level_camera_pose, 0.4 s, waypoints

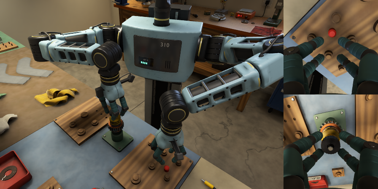R -100 451 481, 0 100 0, 62 0 -78, 27, tips 19 -21 132, 19 22 131, -19 22 131, -19 -22 131. L 84 537 356, 0 100 0, -98 0 -18, 23, tips 19 20 131, 19 -20 131, -19 -20 131, -19 20 131. Base. Camera 1467, 0 61 79, 100 0 0
R475613370500600500562500422027t500500500i500500500m500500500r500500500 L521634339500600500402500482023t500500500i500500500m500500500r500500500 B500500500

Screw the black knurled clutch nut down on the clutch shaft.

R475613370500600500558500418012t500508500i500491500m500492500r500508500 L521634339500600500402500482024t500499500
